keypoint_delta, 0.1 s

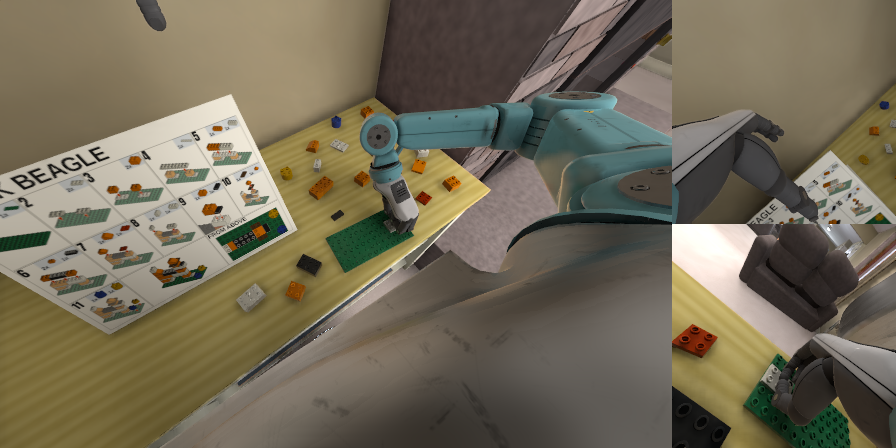R 142 483 258, 0 100 0, 50 0 -87, 0, tips 17 39 107, 19 51 107, 7 43 74. L -194 89 308, 0 100 0, 53 0 -85, 96, tips 15 12 123, 21 -106 124, 4 -106 125. Base. Camera 1216, 0 88 47, 100 0 0

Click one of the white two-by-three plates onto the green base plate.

R500500500497500503502500495t501505498i501497498m500500498 L500500500 B500500500
